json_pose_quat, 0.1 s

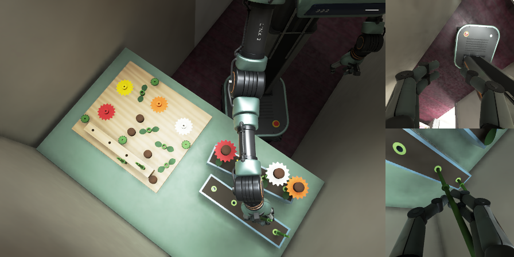R 691 -213 182, 41 32 -86, -9 95 31, 0, tips 0 -10 145, 12 9 147, -12 3 145. L 55 254 -12, 0 3 -100, 1 -100 -3, 39, tips 0 29 145, 12 -28 147, -12 -28 147. Base. Camera 628 -448 1168, -25 1 -97, 2 100 1
{"right": {"position": [0.691, -0.213, 0.182], "rotation": [0.214, -0.011, 0.963, 0.162], "gripper": 0.000, "thumb": [0.000, -0.010, 0.145], "index": [0.012, 0.009, 0.147], "middle": [-0.012, 0.003, 0.145]}, "left": {"position": [0.055, 0.254, -0.012], "rotation": [0.014, -1.000, -0.006, -0.002], "gripper": 0.039, "thumb": [0.000, 0.029, 0.145], "index": [0.012, -0.028, 0.147], "middle": [-0.012, -0.028, 0.147]}, "base": [0.000, 0.000, 0.000]}

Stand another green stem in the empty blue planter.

{"right": {"position": [0.691, -0.212, 0.173], "thumb": [0.000, -0.005, 0.144], "index": [0.012, 0.002, 0.145]}, "left": {"rotation": [0.014, -1.000, -0.006, -0.001], "gripper": 0.040, "thumb": [0.000, 0.029, 0.146]}}
